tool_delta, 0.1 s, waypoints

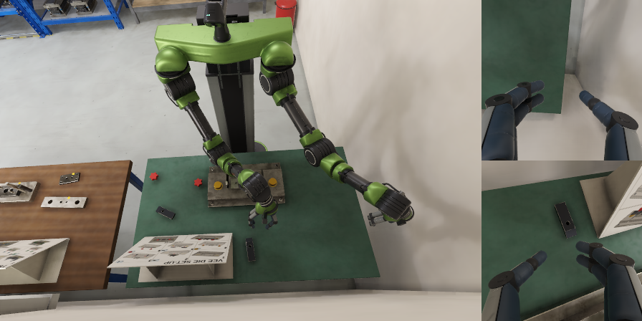R 23 1028 236, -22 89 -41, -97 -17 16, 44, tips 0 -32 146, 12 30 146, -12 30 147. L 504 965 230, 0 100 0, 100 0 2, 53, tips 0 36 146, 12 -34 147, -12 -34 147. Base. Camera 1997, -5 88 47, 100 6 0

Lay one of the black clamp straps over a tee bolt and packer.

R500499500500500500501t500500500i500501499m500501499 L500501501501500499501t500501500i500500500m500500500 B528485516
